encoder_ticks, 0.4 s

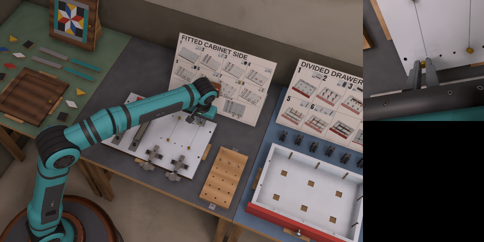R joints 49 17 84 0 78 -37, 567 -580 63, 0 0 -100, 20 98 0, 10. Camera -249 -678 1425, 51 11 -85, 21 -98 -1
2604,2244,3005,2047,2940,1627,10

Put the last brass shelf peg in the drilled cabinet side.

2597,2247,3022,2050,2919,1633,0
